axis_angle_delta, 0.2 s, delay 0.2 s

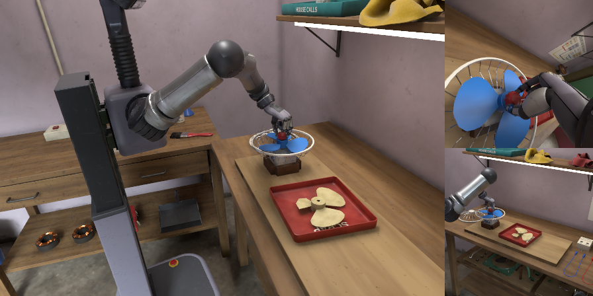R 503 -164 158, 0 0 -100, 56 -83 0, 13, tips 12 21 104, 14 57 105, 6 37 54, -8 34 49. Camera -13 -981 588, 30 85 -44, 92 -38 -9

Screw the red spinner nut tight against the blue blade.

position: 0.0 0.1 0.0; rotation: 0.00 0.01 -1.00 56.8; gripper: 0.0; thumb: 0.3 2.0 -0.6; index: 0.2 -2.0 -0.7; middle: 0.0 0.1 -0.2; ring: 0.0 0.1 -0.2
